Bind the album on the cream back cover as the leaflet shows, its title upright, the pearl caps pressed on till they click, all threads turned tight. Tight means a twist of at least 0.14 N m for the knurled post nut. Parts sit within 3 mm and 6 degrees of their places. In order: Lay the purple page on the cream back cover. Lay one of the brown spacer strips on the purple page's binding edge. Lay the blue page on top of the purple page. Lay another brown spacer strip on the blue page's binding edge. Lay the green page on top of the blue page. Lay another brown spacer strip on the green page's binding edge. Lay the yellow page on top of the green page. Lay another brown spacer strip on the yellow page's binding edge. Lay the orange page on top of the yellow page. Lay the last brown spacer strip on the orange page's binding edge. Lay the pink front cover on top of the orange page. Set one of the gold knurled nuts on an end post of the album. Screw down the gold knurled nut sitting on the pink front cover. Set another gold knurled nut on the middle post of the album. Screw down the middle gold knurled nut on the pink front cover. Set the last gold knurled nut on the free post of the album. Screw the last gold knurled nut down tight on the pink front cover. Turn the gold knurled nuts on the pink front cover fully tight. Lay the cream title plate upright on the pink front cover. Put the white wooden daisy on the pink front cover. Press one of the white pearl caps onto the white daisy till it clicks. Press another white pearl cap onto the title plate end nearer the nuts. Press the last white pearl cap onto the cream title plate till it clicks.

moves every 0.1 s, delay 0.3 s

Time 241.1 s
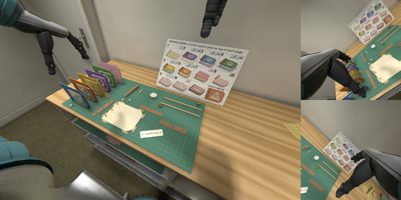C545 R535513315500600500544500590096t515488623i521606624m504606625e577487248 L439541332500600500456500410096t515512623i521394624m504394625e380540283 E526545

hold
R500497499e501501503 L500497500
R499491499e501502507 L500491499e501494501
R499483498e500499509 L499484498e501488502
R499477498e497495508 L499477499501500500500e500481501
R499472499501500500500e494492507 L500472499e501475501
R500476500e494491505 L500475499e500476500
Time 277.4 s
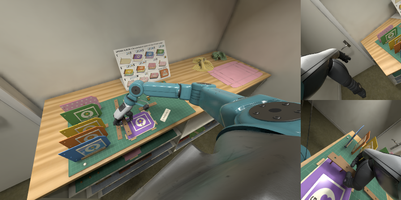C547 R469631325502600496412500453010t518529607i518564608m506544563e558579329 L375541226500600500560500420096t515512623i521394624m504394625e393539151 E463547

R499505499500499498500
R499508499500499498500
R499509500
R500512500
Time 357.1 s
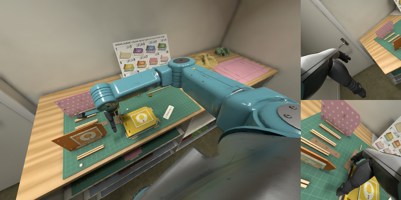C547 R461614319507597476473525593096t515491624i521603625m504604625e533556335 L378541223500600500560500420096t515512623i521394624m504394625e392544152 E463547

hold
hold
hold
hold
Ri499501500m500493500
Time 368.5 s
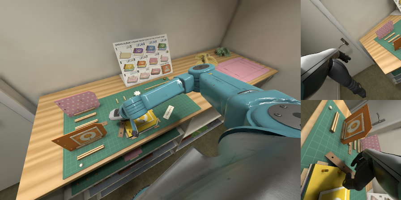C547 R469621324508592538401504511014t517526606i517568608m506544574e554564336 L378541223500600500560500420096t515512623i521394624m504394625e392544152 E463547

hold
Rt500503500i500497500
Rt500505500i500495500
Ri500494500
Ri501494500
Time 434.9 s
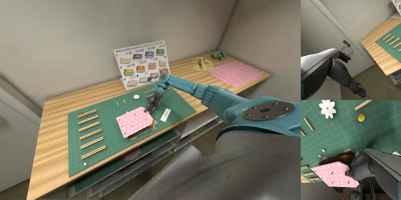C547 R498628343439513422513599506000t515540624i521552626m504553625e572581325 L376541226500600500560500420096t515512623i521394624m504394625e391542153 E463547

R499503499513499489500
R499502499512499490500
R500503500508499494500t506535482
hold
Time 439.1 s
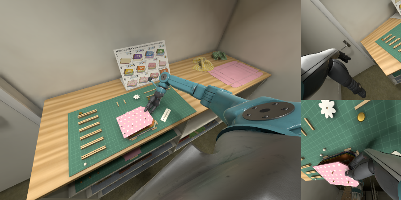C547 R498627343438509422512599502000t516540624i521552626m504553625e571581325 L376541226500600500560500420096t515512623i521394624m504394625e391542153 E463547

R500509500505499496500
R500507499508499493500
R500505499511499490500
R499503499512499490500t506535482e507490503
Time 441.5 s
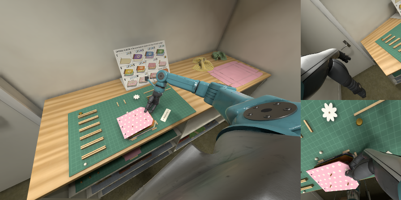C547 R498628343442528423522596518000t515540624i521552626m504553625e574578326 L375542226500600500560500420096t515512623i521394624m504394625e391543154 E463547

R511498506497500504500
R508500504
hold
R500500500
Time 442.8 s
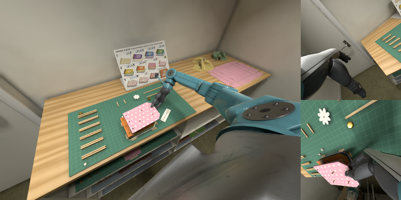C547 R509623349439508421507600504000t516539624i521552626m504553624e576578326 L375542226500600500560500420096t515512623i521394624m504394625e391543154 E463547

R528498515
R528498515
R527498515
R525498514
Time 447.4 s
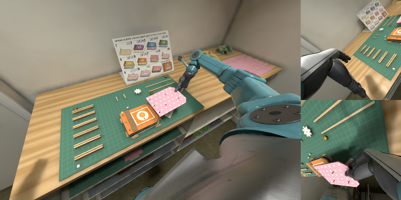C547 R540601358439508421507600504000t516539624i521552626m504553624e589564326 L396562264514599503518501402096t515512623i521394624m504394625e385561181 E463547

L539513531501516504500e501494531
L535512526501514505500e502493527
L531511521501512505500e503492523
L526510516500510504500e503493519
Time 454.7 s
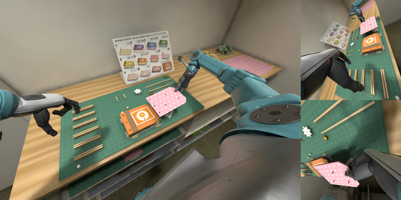C547 R540601358439508421507600504000t516539624i521552626m504553624e589564326 L435580298500600500457500410049t515499624i515415620m506456574e389558219 E463547

L518511517500510500500t501489489i501506499
L518512517500510500500t501490495i501505500
L518512517501510500500t501491498i500503500
L518512516501511500500t499501499i500504499
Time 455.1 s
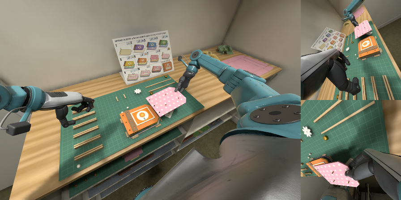C547 R540601358439508421507600504000t516539624i521552626m504553624e589564326 L443584305500600499444499417027t516485609i517429608m506456574e394561227 E463547

L519512516500511500500t500503500i500501500
L519511517500510500500t501500500
L518511517501510500500t501498500
L518511516501510500500t500495500
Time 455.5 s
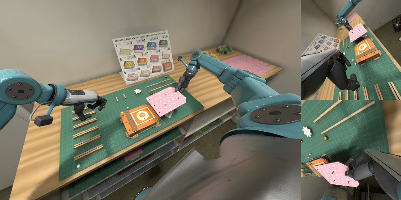C547 R540601358439508421507600504000t516539624i521552626m504553624e589564326 L451590312500600499432499427018t516478606i517433607m506456574e400563235 E463547

L518512516500510500500t499498499i500502499
L518512517500510500500t500495499i501506498m500500497
L518512516500509500500t501500500i500501500m500501500
L517513516501509500500t501499501i500498501m500500501
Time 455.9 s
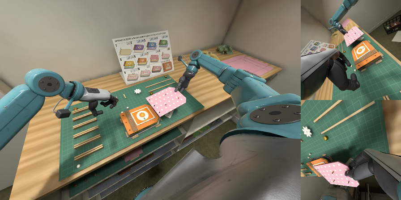C547 R540601358439508421507600504000t516539624i521552626m504553624e589564326 L459595319500600500422500438016t517476606i517433608m506456574e408564243 E463547

L517514515501508500500t500500501
L516516514500506500500e519495514
L514516512500504500500e514492511
L511515510e511494508
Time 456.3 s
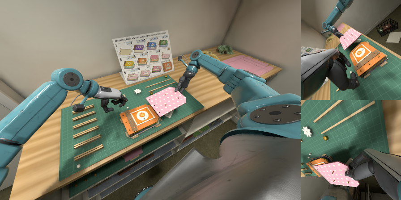C547 R540601358439508421507600504000t516539624i521552626m504553624e589564326 L466600326500600500414500450013t518474606i518434607m506457574e418564251 E463547

L509514508e509496506
L507513506e507496505
L504508504
hold
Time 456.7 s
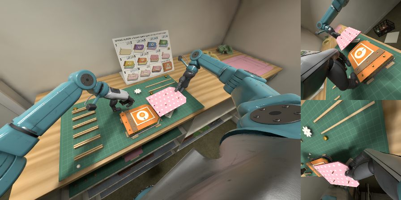C547 R540601358439508421507600504000t516539624i521552626m504553624e589564326 L472607331500600499411500454014t517473607i518433608m506456574e425561256 E463547

hold
hold
hold
L500506500e500499500
L500512500e500499500
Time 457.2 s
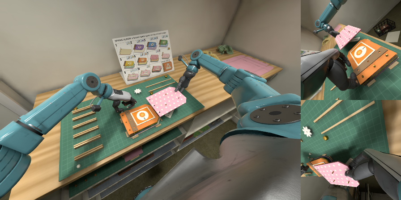C547 R540601358439508421507600504000t516539624i521552626m504553624e589564326 L473609332500600500411500454014t517473607i518433608m506456574e427560257 E463547

L500512500e500499500
L500510500
L500507500
L500506499e500498500
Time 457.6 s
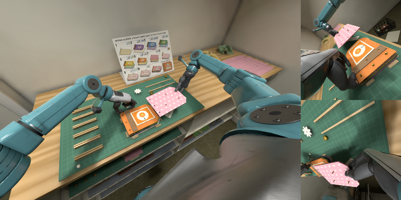C547 R540601358439508421507600504000t516539624i521552626m504553624e589564326 L473613332500600500411500454014t517473607i518433608m506456574e427560257 E463547

L500505500
L499504501
L500506500t500501500
L500506500
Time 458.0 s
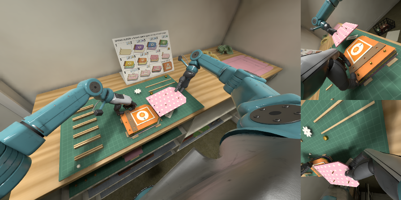C547 R540601358439508421507600504000t516539624i521552626m504553624e589564326 L473616332500600500411500454014t517473607i518433608m506456574e427561257 E463547

L500505500
hold
hold
hold
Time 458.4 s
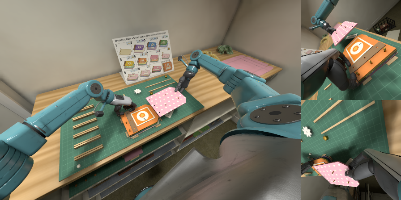C548 R540601358439508421507600504000t516539624i521552626m504553624e589564326 L473618332500600500411500454014t517474606i518433607m506456574e428561257 E463547

Li499499501
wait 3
Lt500495500i500505500
hold
hold
Lt500501500i500501500
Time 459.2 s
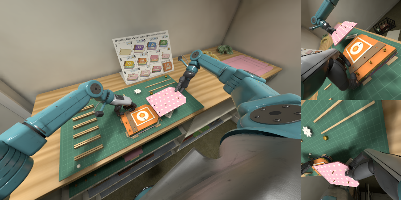C547 R540601358439508421507600504000t516539624i521552626m504553624e589564326 L473618332500600500411500454014t517474606i517433608m506456574e428561257 E463547

Lt500498498i501504498m500500499
Lt500495497i501507497m500500497
Li501505498m500500497
Lt501494498i501507498m500500497
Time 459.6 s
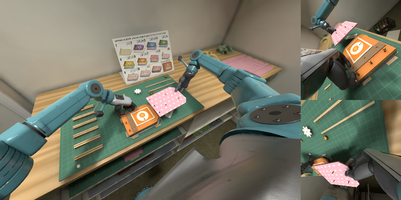C547 R540601358439508421507600504000t516539624i521552626m504553624e589564326 L473618333500600500411500454010t517471607i518436608m506456574e428561257 E463547

L500498500t500493497i501508497m500500497
L500494500m500500497
L500491499498499499500t501492496i502509496m500500497
L500489498493498496500
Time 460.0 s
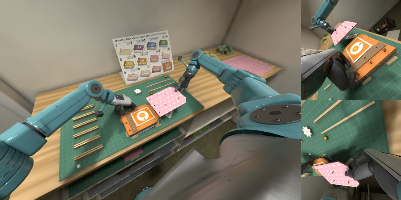C547 R540601358439508421507600504000t516539624i521552626m504553624e589564326 L473618332500600500411500454010t517471606i518436608m506456571e428561258 E463547

L499488498491498495500t501491496m500500497
L497487497493499496500
L496490497495499498500m500500497
hold
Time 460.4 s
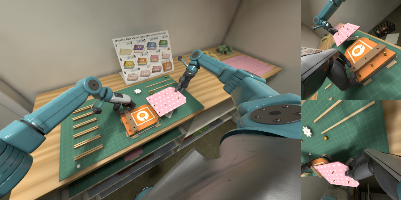C547 R540601358439508421507600504000t516539624i521552626m504553624e589564326 L473614332504600493412500452009t518471607i518437608m506456567e428560258 E463547

hold
Lm500499499
L500500500
hold
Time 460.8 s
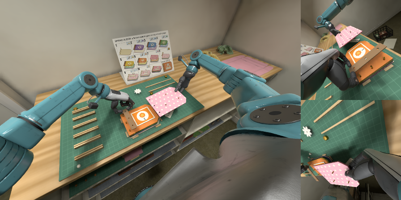C547 R540601358439508421507600504000t516539624i521552626m504553624e589564326 L472611330506599487413499451009t518471607i518437608m506456564e429558259 E463547

hold
L496502498502500501500
L492504496504501502500
L490505495505501502500
L492504495505501502500
L495503497
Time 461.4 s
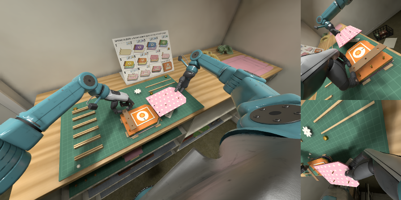C547 R540601358439508421507600504000t516539624i521552626m504553624e589564326 L471611330505599489413499451010t518471607i518437608m506455563e428558258 E463547

L498501499
hold
hold
hold
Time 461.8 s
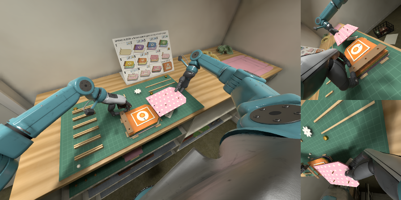C547 R540601358439508421507600504000t516539624i521552626m504553624e589564326 L468613329503600495412500452010t518471607i518437608m506455563e423560255 E463547

L500502500499500501500
L501504501
L501506501
L500506500499500500500
L500508500
L501509500
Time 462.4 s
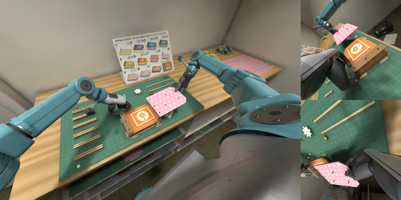C547 R540601358439508421507600504000t516539624i521552626m504553624e589564326 L468613329502600494412499452010t518471607i518437608m506455563e423560256 E463547

L500506500
hold
hold
Lt500493497i501507497
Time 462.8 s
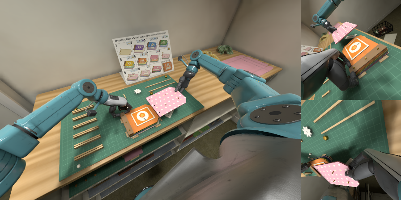C547 R540601358439508421507600504000t516539624i521552626m504553624e589564326 L469616329502600493412498453010t518471607i518437608m506455563e425561256 E463547

Lt500498499i500503499
Lt500501500i500499500
Lt500502500
Lt500503500i500497500
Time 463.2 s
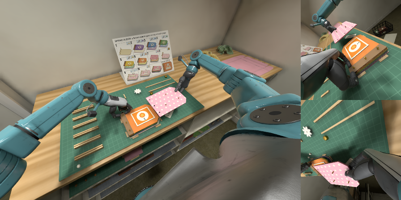C547 R540601358439508421507600504000t516539624i521552626m504553624e589564326 L468617329502600493412498452010t518471607i518437608m506455563e425562256 E463547

Lt500501500m500501504
Li499498500m500500506
L500498500m500500506
L500495500m500500506
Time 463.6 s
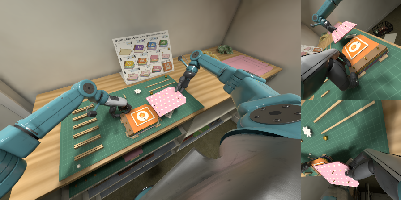C547 R540601358439508421507600504000t516539624i521552626m504553624e589564326 L468617329502600493412498452013t518473607i518435608m506455563e425562256 E463547

L500490500t499500500m500501505
L500486500e495490501
L500484500m500500502
L500483500
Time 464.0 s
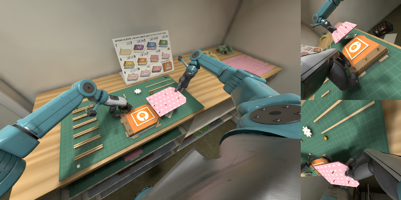C547 R540601358439508421507600504000t516539624i521552626m504553624e589564326 L468616329502600493412498452013t518473607i517433608m506456570e425561256 E463547

L500489499
L500496499
L500500500
hold
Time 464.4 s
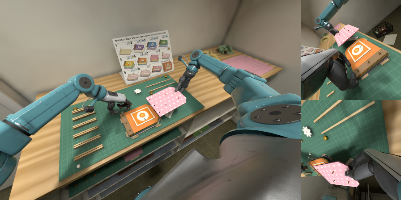C547 R540601358439508421507600504000t516539624i521552626m504553624e589564326 L468609329502600493412498452013t517473607i517433608m506457574e423557256 E463547

hold
L495490497
L489479493
L482471487500497500500
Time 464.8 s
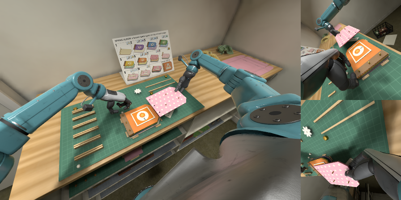C547 R540601358439508421507600504000t516539624i521552626m504553624e589564326 L468608329502600493412498452013t517473607i517433608m506456574e423556256 E463547

L478468481500494500500
L473471472500489500500e458483470
L471477465500485501500
L470480462500483501500
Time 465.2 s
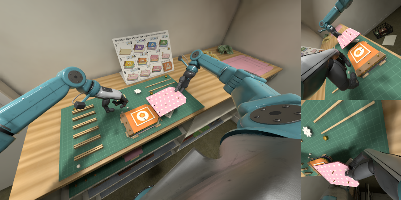C547 R540601358439507421507600504000t516539624i521552626m504553624e589564326 L464601326502600493413498451013t517473607i517433608m506456574e416553253 E463547

L470480462500482500500
L470480462500482500500
L470480462499482500500e474483454
L470480462499482500500
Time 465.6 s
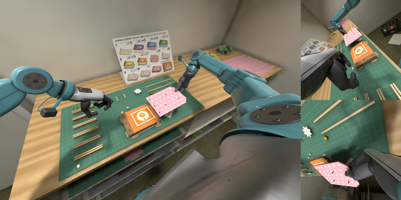C547 R540601358439507421507600504000t516539624i521552626m504553624e589564326 L452590312502600495425498434013t517473607i517433608m506456574e398547238 E463547

L470480462499483501500
L470480461499483501500
R498500499 L470480462500482501500
R490501494500500499500 L470480462500482501500
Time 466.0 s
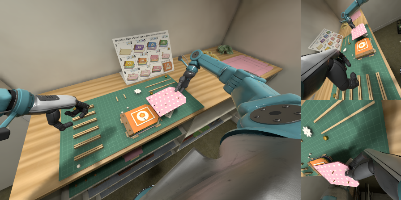C547 R540601358439507421507600504000t516539624i521552626m504553624e589564326 L439581296503600496445498416013t517473607i517433608m506456574e386540217 E463547

R481503489 L469481462499482501500
R474504486 L469480462499483500500
R470504484499501500500 L470480462500483500500e505492452
R470504483499502499500 L470480462500482501500
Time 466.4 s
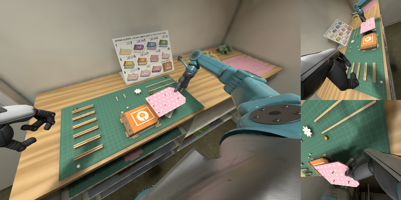C547 R538601357439508421508600504000t516539624i521552626m504553624e589564325 L426573280503600497469498405013t517473607i517433608m506456574e382537196 E463547

R470504484 L470480462499482501500
R470504484 L470480462499482501500
R470505484500501500500 L470480463500482501500
R472506485 L470480462500482501500
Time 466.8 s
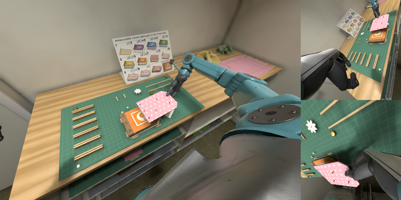C547 R528603351439508421508600503000t516539624i521552626m504553624e590566324 L415565265503600498491499400013t517473607i517433608m506456574e384534175 E463547

R474507486499501500500 L470480462499483501500
R479506489 L469480462499482501500
R484505491 L470481463500482501500
R491503495 L470480463500482501500
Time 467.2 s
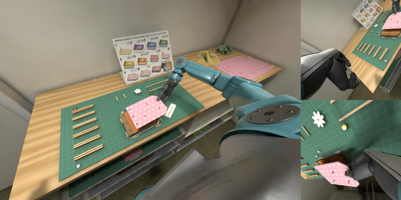C547 R514605343438508422509600503000t516539624i521552626m504553624e588570324 L401556247502600500522499402013t517473607i517433608m506456574e389535158 E463547

L471481464499483501500
L476484470499486501500
L482488478500490501500
L490494488500494500500
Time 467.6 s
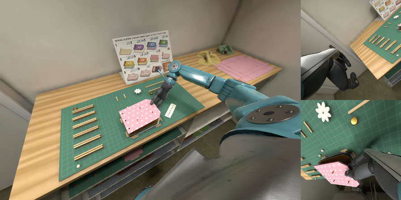C547 R507607339438508422510600502000t516539624i521552626m504553624e586572324 L388547231501600500547500412013t517473607i517433608m506456574e396537147 E463547

L497498496499498500500
hold
L500500501
hold
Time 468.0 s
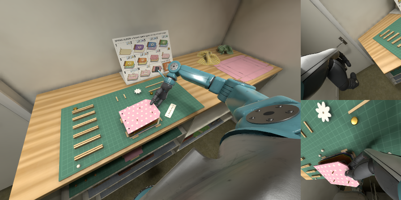C547 R507607339437508422510600503000t516539624i521552626m504553624e586572324 L380542221501600500560500420013t517473607i517433608m506456574e398538144 E463547

hold
R500503500
R500505500
R500507500
R500507501
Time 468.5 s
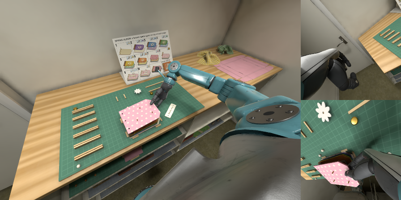C547 R507607339437508422509600503000t516539624i521552626m504553624e586572324 L380542221501600500560499420013t517473607i517433608m506456574e398538144 E463547

R500507501502500498500
R500506500504500497500
R500502499508499494500
R500498499512499491500
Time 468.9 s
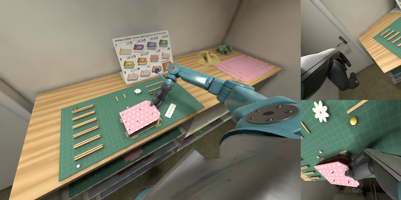C547 R507610340437508422510599503000t516539624i521552626m504553624e585573323 L380542221501600500560499420013t517473607i517433608m506456574e398538144 E463547

R499497500513499490500
R499497500511500490500
R500498500507500494500
hold
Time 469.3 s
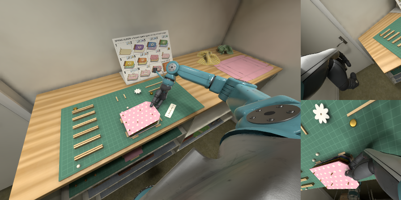C547 R507611340440525424520597516000t516540624i521552626m504553625e586571324 L380542221501600500560499420013t517473607i517433608m506456574e398538144 E463547

hold
R500499500t505526488i499481491m500493496
Rt502509497i499493498m500497499
R501499501t500499500i501500500m500501500
R502499502t500498500i501500499
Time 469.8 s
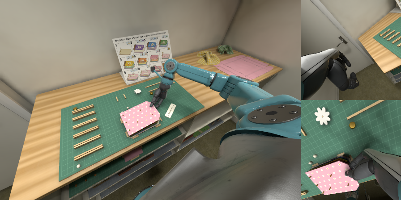C547 R507611340442535426526593524000t516540624i521552626m504553625e587569325 L380542221501600500560499420013t517473607i517433608m506456574e398538144 E463547

R504499504t500499500i500502500m500502500
R507499506t500499500i500502500m500502500
R509499507500499500500t500498500i500503500m500503500
R509499507501497501500
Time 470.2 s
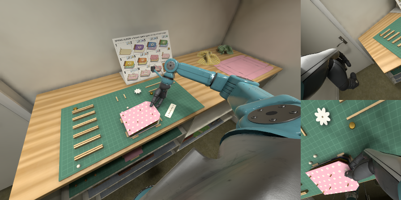C547 R507611340442535426526593524002t516537625i521554626m504555625e587569325 L380542221501600500560499420013t517473607i517433608m506456574e398538144 E463547

R506496506504492503500t500499500i500501499m500500499
R502493504507487506500
R500492503508485507500i500502500m501500500
R501492502508484507500i500502500m500501501
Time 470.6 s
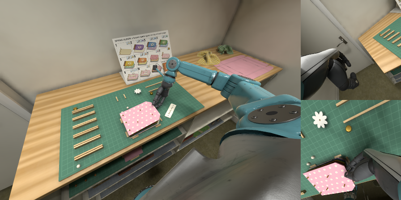C547 R510610343444535425525593525007t515535625i521557626m504558625e588568325 L380542221501600500560499420013t517473607i517433608m506456574e398538144 E463547

R501492502508484507500i500501500
R500492502508485507500
R500492502508485507500
R500491502508484508500
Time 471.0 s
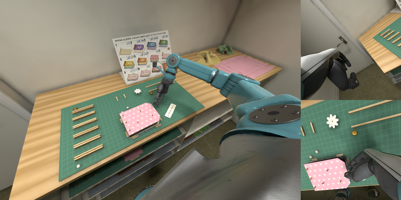C547 R512608344454539420512592537008t515535625i521558626m504558625e587567326 L380542221501600500560499420013t517473607i517433608m506456574e398538144 E463547

R500491502508484508500
R501491502508485507500
R501492501508485507500
R501493501507487506500
